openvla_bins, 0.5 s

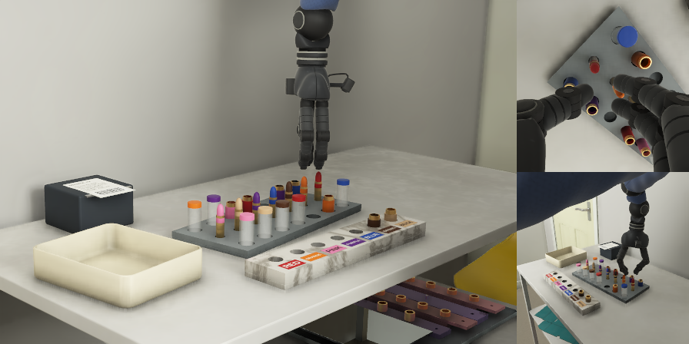R 100 -30 1693, -2 99 14, 11 14 -98, 21, tips 0 -22 177, 15 21 178, -15 21 178. Camera 472, 2 -97 -24

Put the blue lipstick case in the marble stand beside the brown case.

111 122 160 126 128 127 36 128 128 128 128 128 128 128 128 128
